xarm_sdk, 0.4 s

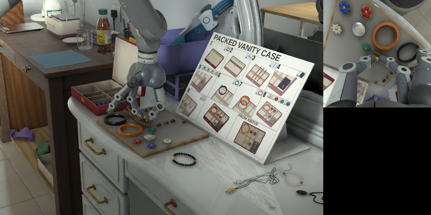R 601 136 52, -2 3 -100, -64 76 4, 7, tips 0 -17 175, 30 109 169, 0 14 178, -30 108 169. Camera 101 -1038 613, 39 83 -39, 91 -42 2
arm.set_servo_cartesian([601.4, 135.6, 52.3, 177.9, 0.0, -139.9])
arm.set_gripper_position(42)
arm.move_thumb(0.0, -16.7, 175.4)
arm.move_index(30.3, 108.6, 169.0)
arm.move_middle(0.0, 14.1, 177.6)
arm.move_ring(-30.3, 108.3, 169.1)

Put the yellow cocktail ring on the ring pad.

arm.set_servo_cartesian([601.5, 135.7, 59.2, 177.9, 0.0, -139.9])
arm.set_gripper_position(0)
arm.move_thumb(0.0, -10.4, 173.1)
arm.move_index(30.3, 97.4, 175.0)
arm.move_middle(0.0, 3.9, 173.5)
arm.move_ring(-30.3, 97.2, 175.1)
